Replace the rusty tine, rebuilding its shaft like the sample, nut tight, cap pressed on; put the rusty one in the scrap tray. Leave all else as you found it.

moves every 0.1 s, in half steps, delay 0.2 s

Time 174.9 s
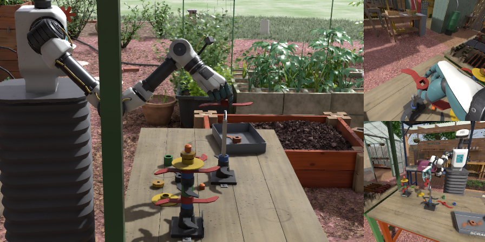C518 R537621684542587527555500417018t515525625i515571625m506545563r490543556l478542551e442632697

hold
hold
R497496503
hold
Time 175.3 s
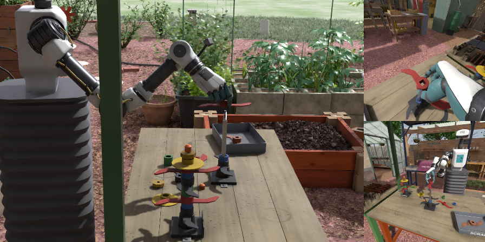C518 R537624690541587528556500417018t515525625i515571625m506545563r490543556l478542551e441634702

hold
R497506503500502500500
R499516501
R497524500500502500500
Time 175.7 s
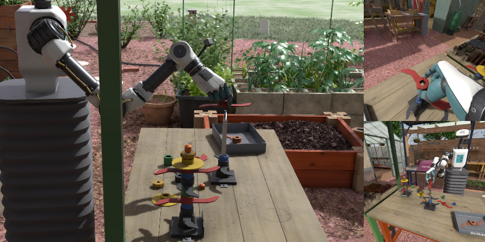C518 R537624690541587528556500417018t515525625i515571625m506545563r490543556l478542551e441634703

R497524500
R499532501
R497540503
R497540503
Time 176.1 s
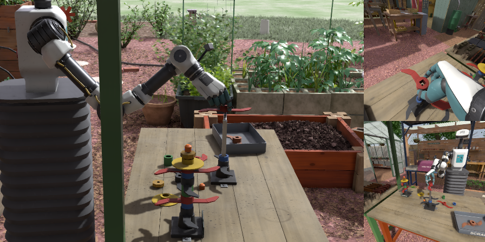C518 R537629690541587527556500417018t515525625i515571625m506545563r490543556l478542551e439636703

R496538501
R497542500
R497552503
R497568503
